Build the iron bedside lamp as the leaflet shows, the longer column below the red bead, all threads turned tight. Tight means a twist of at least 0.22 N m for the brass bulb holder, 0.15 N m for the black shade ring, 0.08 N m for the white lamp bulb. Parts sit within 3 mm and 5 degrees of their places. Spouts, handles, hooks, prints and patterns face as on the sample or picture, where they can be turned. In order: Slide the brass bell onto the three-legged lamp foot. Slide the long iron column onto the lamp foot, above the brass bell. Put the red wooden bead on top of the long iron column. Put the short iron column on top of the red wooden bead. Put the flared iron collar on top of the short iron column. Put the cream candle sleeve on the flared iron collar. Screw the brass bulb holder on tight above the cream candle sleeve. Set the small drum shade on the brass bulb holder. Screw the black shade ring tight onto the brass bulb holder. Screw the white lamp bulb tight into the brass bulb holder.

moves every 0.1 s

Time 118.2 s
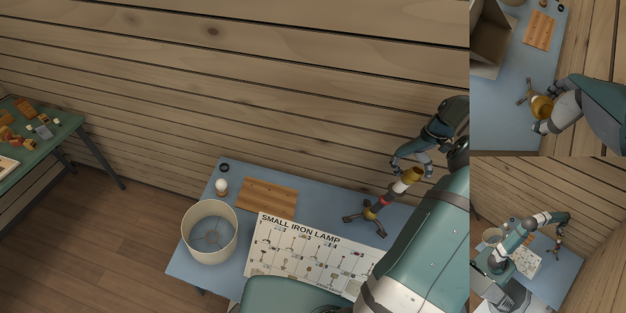C550 R648646355546580462439560551058t515510624i524584625m507584626e593558297

R497501494500445500500
R499501494500444500500
R500501494499445500500
R501501494499447500500
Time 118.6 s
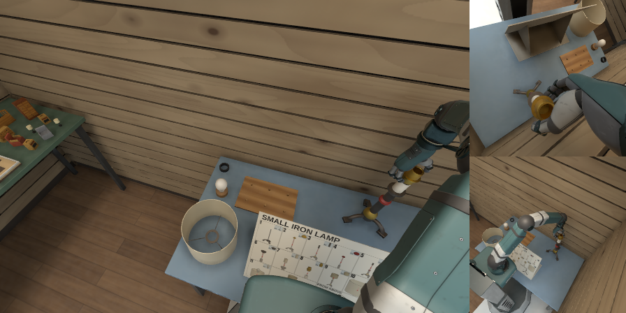C550 R648646355560580508421560490058t515510624i524584625m507584626e589552293

R502501495500451500500
R502501497500463500500
R501501498500477500500
R501501499500489500500
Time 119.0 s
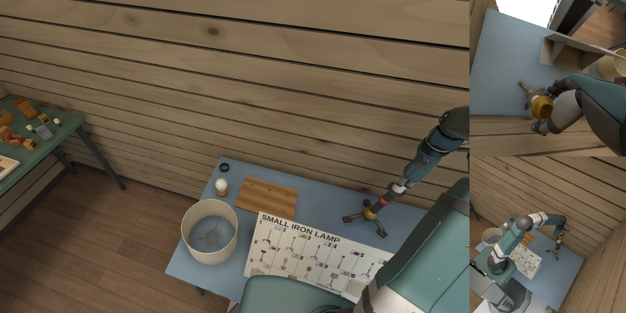C550 R648646354547580539439560449058t515510624i524584625m507584626e588549290

R501501500500496500500
R500501500
hold
Rt500505500i500495500m500495500
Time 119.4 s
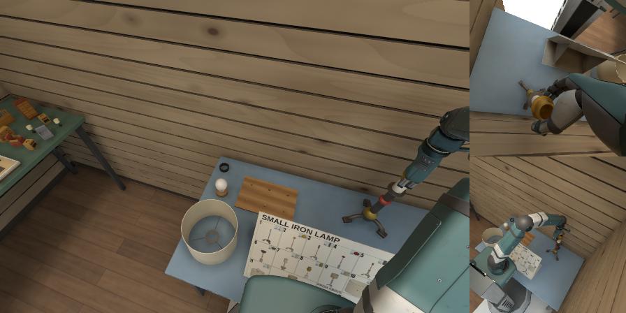C550 R648646354545580540440560447058t515510625i524583625m507583626e588549290

hold
Ri500495500m500494500
Rt500499500i500495500m500494500
Ri501500500m500499500
Rt500506500i500499500m500497499
Rt501513499i499497500m500495498
Rt501516498i499493499m500493498
R500501500500501500500t501514498m500492498
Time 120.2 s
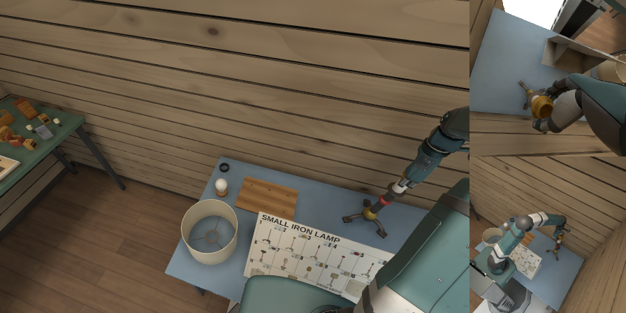C550 R648646354545580540440560447049t515515625i524578625m507579626e589549290

R500501501500508500500t501514498i499492499m500490498
R499501502500517500500
R498501503500531500500
R498501505500543499500
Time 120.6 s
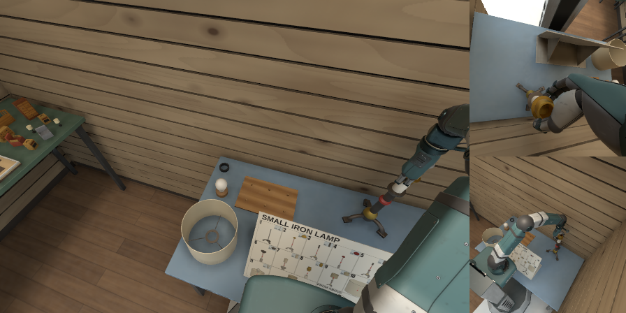C550 R648646354553581526428559464048t515515624i524577625m507579626e589551292

R499501506501551499500
R500501506501554499500
R501501506501555499500
R503501506501556499500
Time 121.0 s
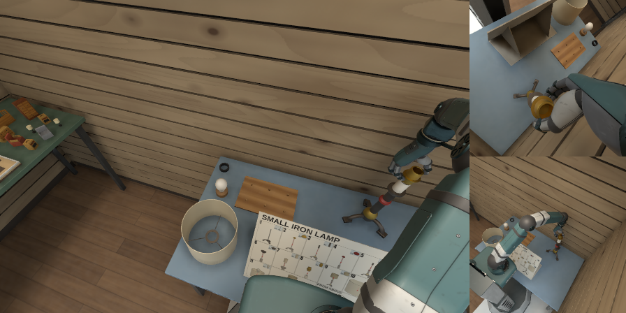C550 R648646355557580481424560525048t515515624i524577625m507579626e591555296

R504501505500556499500
R505502504500556499500
R505502503501555499500
R506501502500555499500
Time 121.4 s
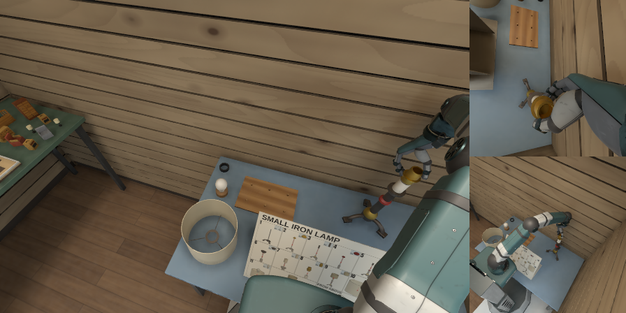C550 R649646356525580445467560573048t515515624i524577625m507579626e595561299

R506501501500556500500
R506501500500556500500
R506501498500555500500
R506501497500555500500
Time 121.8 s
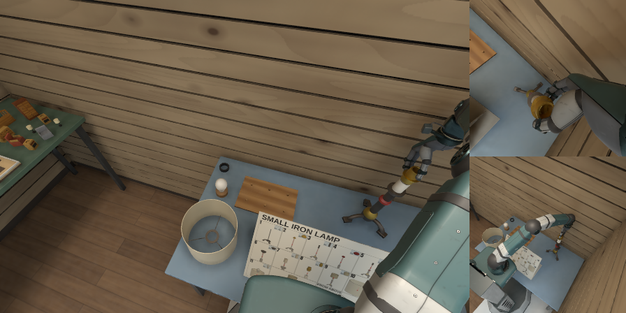C550 R649646356476580445532560573048t515515624i524577625m507579626e599563298

R505501496500555500500
R504501495500556501500
R503501495499556501500
R501501494499555501500
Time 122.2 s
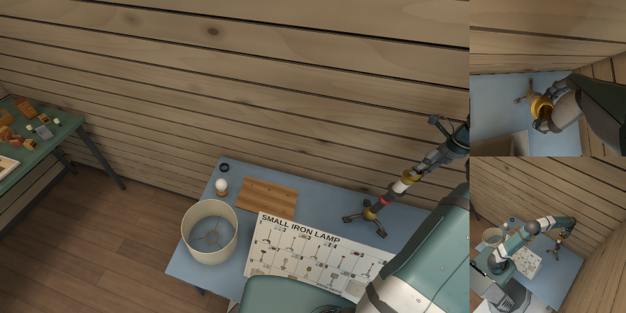C550 R650646355443580481576560526048t515515624i524576625m507578626e599560294

R500501494500555501500
R499501494499555501500
R498501495499556501500
R497501495499556501500
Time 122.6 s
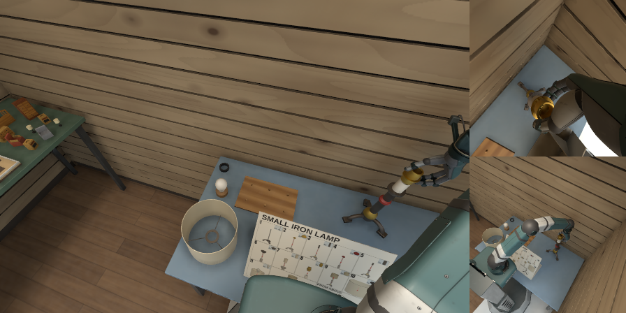C550 R650646354447580529570560462048t514515624i524576625m507578625e596554289

R495501496500555500500
R495501497500555500500
R494501498499555501500
R494501500499555501500
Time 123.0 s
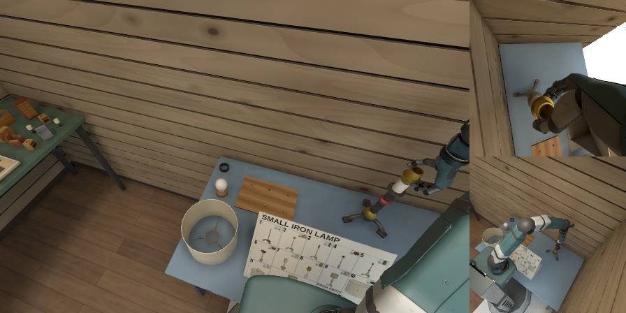C550 R649646354485580558520560423048t515515624i524576625m507578625e592549287

R494501501500553500500
R495501502500549499500
R496501502500538500500
R498501502500524500500
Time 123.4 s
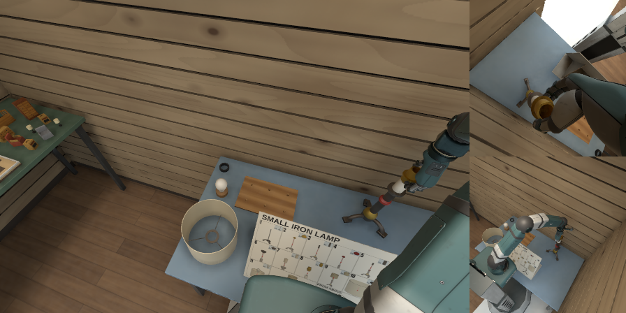C550 R648646354526580554465559428048t515515624i524576625m507578625e589549288

R499501501501512499500
hold
hold
Rt502511499i500495500m499493499
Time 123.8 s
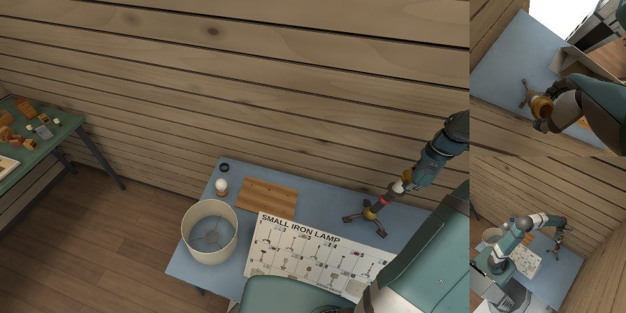C550 R648646354531580551458560432048t515515624i524576625m507578625e589549289

Rt500504500i500498500m500498500
Rt500499500i500501500m500501500
Rt500497500i500503500m500503500
Rt500495500i500504500m500505500
R500502500500500500500
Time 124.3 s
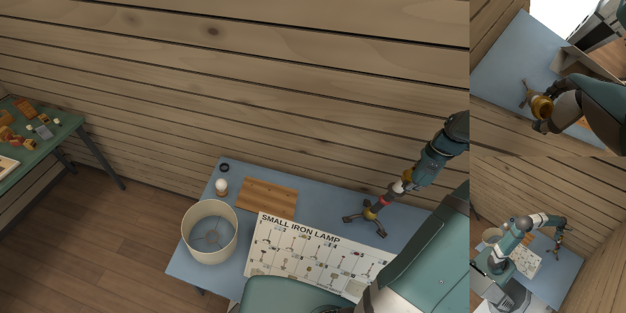C550 R648646354532580551458560432054t515512624i524580626m507581626e589549289

Rt500498500
Ri500502500
R500501500500499500500
R501501499500492500500
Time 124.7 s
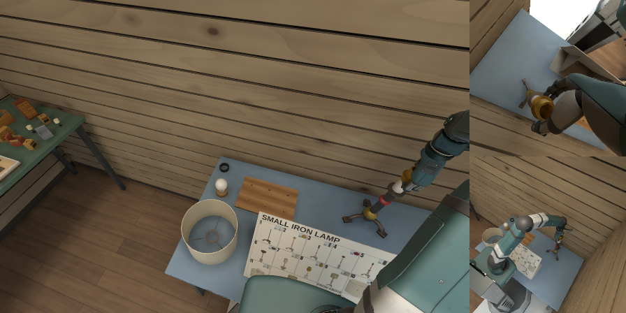C550 R648646354531580551458560432058t515510624i524582626m507584626e589549289

R502501499500483500500
R504501498500469500500
R505501499500457500500
R506501500500449500500
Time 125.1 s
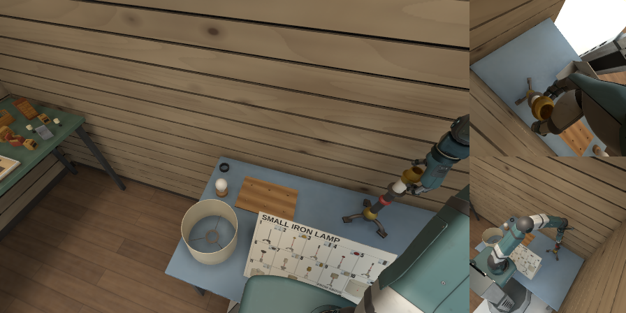C550 R649646354507580560491560421058t515510624i524583626m507584626e591549288

R506501501500446500500
R506501502500445500500
R505501503500445500500
R504501504501445500500
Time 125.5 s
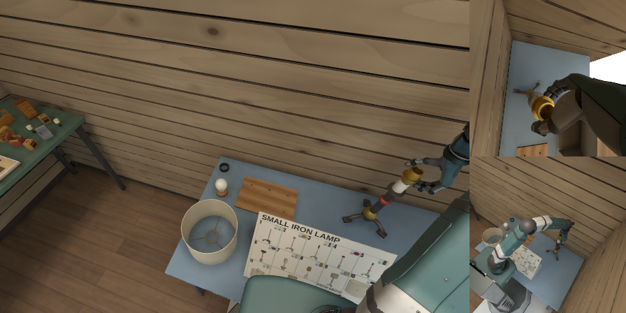C550 R650646354461580546551560439059t515510624i524583626m507584626e595552288

R503501505501444500500
R502501505500444500500
R501501506500445500500
R499501506500444500500
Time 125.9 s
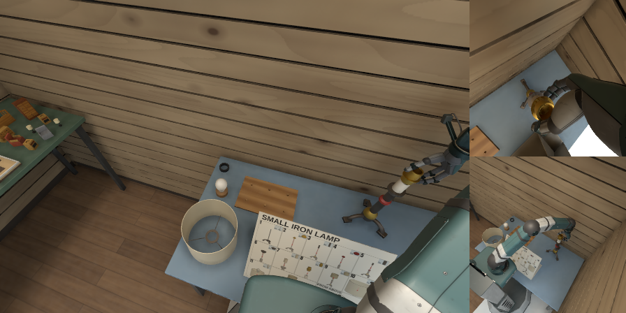C550 R650646355440580502580561496059t515510624i524583626m507584626e599558292

R498501506501444500500
R497501505501445500500
R497501504500445500500
R496501504500445500500
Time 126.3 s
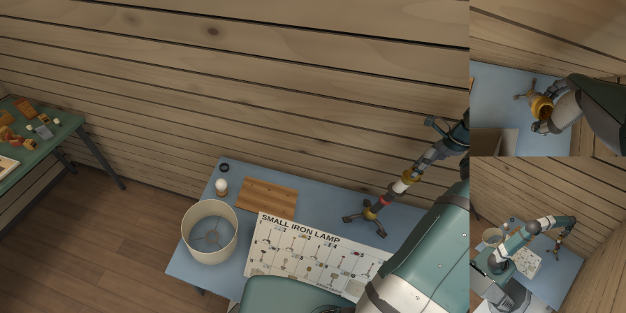C550 R649646355457580457556560556059t515510624i524583626m507584626e600563297

R495501503500445500500
R494502501500444500500
R494501500500444500500
R494501499500445500500
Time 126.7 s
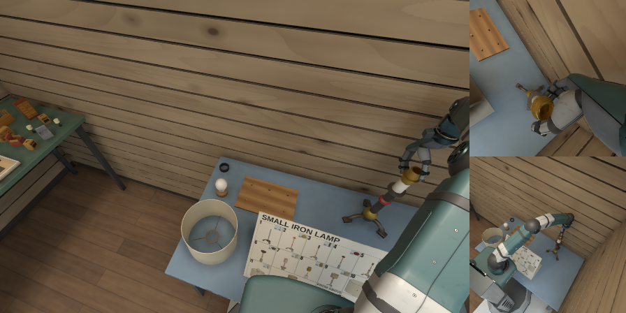C550 R649646355503580440496560580059t515510624i524583626m507584626e597563299

R494501498500445500500
R494501497500445500500
R496501496500445500500
R497500495500445500500
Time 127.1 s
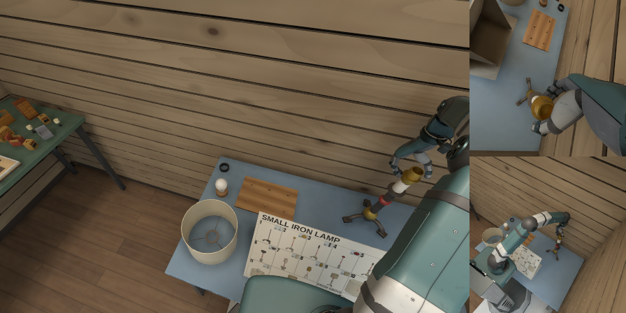C550 R648646355546580462439560551059t515510624i524583626m507584626e593558297

R498500495500444500500
R498501494499444500500
R499502494499445500500
R501501494500447500500
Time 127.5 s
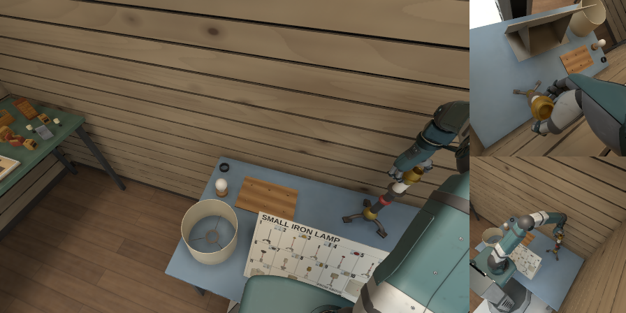C550 R648646355560580508421560490059t515510624i524583626m507584626e589552293

R502501495500451500500
R502501497500463500500
R502501498500477500500
R501501499499489500500
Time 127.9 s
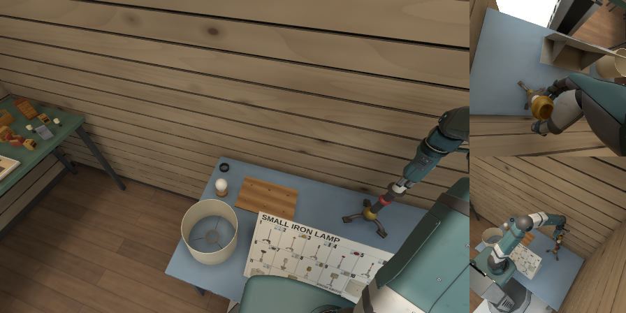C550 R648646354547580539439561449059t515510624i524583626m507584626e589549290

hold
hold
R500501500500500500500t500505500i500495500m500495500
hold
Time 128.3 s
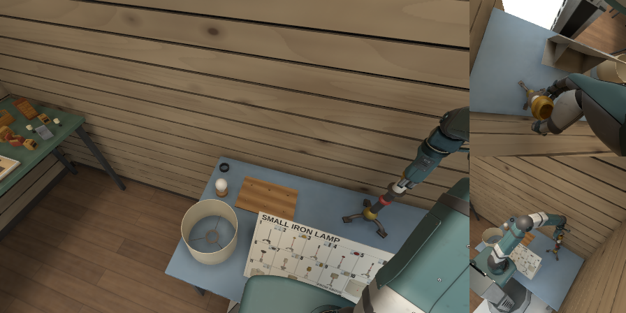C550 R648646354545580540440560447054t515512624i524580626m507581626e589549290

Rt500505500i500495500m500494500
Rt500504500i500495500m500494500
Rt500501500i499499500m500498500
Rt501507499i499497499m500496498
Rt501513498i499495499m500494498
Rt501515498i499493499m500492498
R500501500500501500500i499492499m500491498
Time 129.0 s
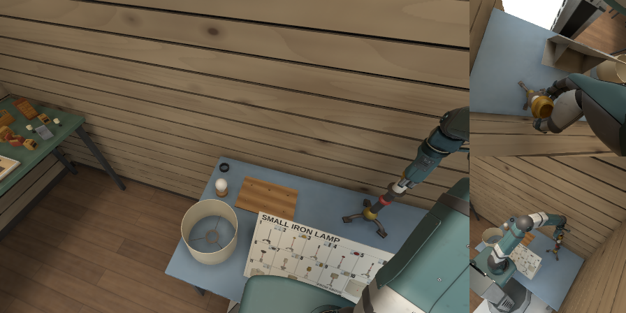C550 R648646354545580540440560447048t515516624i524577625m507579625e589549290

R499501501500507500500m500490498
R499501502501516499500
R498501503501531499500t501514498
R498501505500544499500
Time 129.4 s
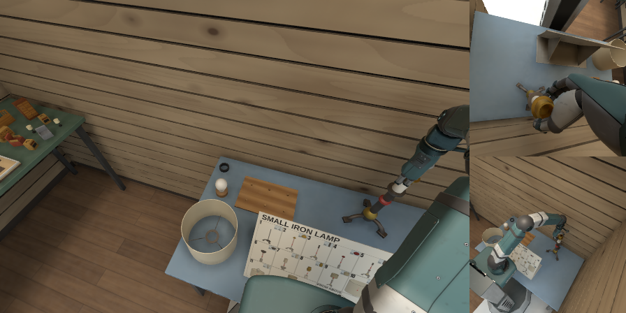C550 R648646354553580527428560464047t515515624i524577625m507579625e589550292

R499501506500551499500
R500501506501554499500
R501501506501556499500
R502501506501556499500
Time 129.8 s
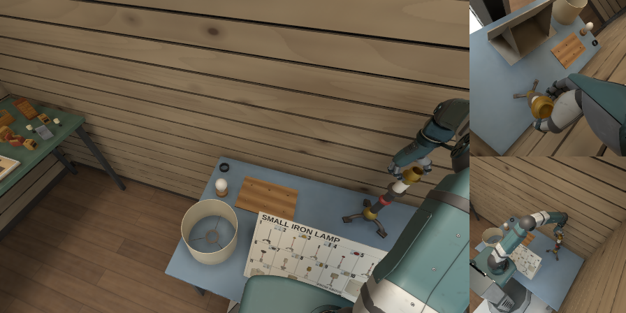C550 R648646355557580480424560525047t515516624i524577625m507579625e591556296

R503502505501555499500
R505501504500555499500
R506501503500555500500
R506502502500556499500
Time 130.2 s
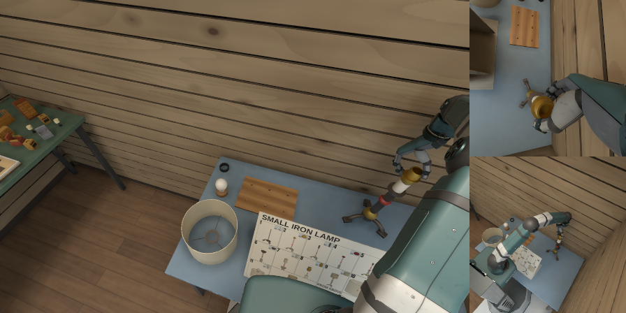C550 R649646355524580445467560573047t515515624i524576625m507579625e596561299

R506501501500556499500
R506501499500556500500
R506501498500555500500
R505501497500555500500
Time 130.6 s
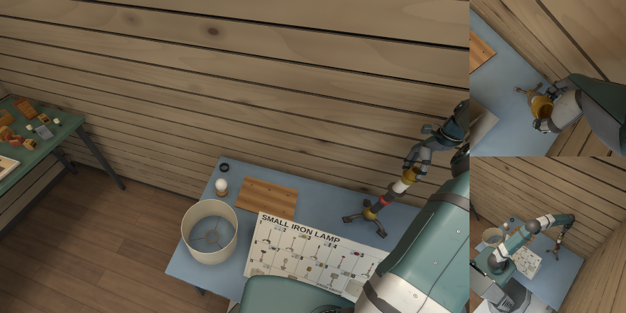C550 R649646355476580445532560573047t515515624i524576625m507579625e599563298

R505501496500556500500
R504501495499555501500
R503501494499555501500
R501501494499556501500
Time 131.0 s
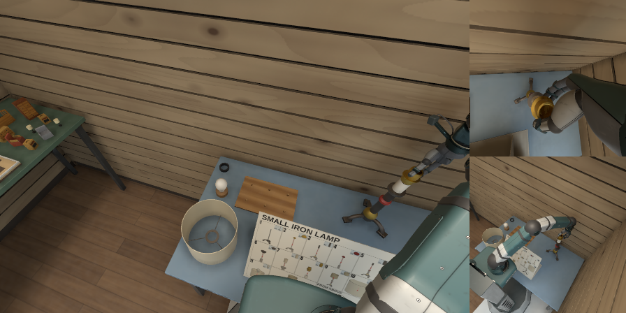C550 R650647355444580481576560527047t515515624i524576625m507578625e599560294

R500501494500556501500
R499502494500555501500
R497501494499555501500
R496501495499556501500
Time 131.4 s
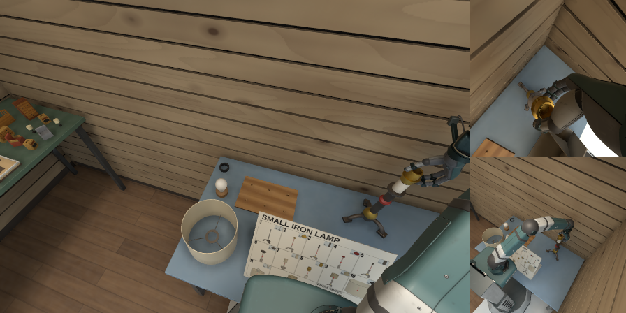C550 R650647354448580529571560462047t515515624i524576625m507579625e596554289

R495501496499555501500
R494501497499555501500
R494502498500555500500
R494501499500555500500
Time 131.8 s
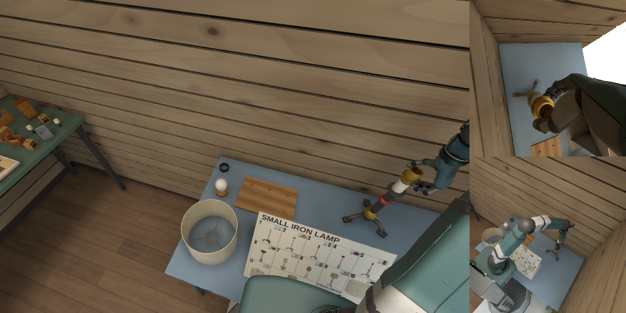C550 R649647354485580559520560423047t515515624i524576625m507578625e592549287

R494501500500553500500
R494502501500550500500
R496501501500538500500
R497501501500524500500
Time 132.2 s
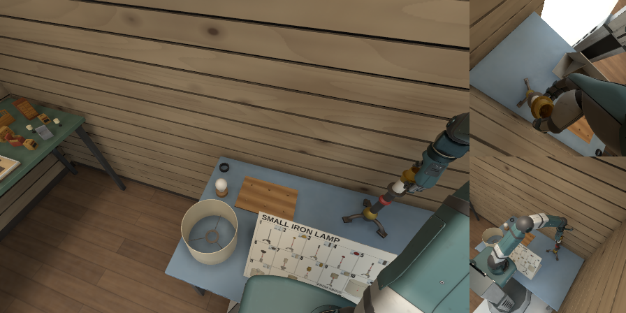C550 R648647354523580555469560426047t515515624i524576625m507578625e589549288

R499501501500511500500
R500501500501503499500
hold
hold
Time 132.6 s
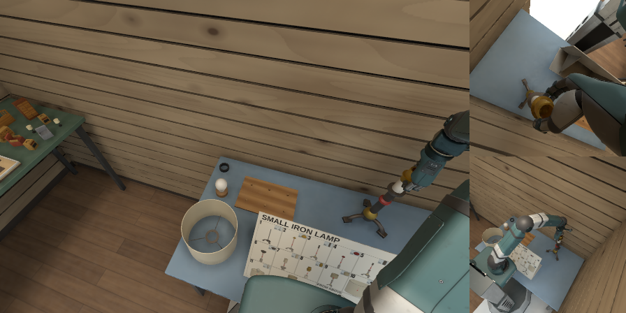C550 R648647354531580551458560432047t515515624i524576625m507578625e589549289

Rt500511499i500496500m499494499
Rt500504500i500499500m500498500
Rt500499500i500501500m500501500
Rt500497500i500503500m500503500
Rt500496500i500505500m500505500
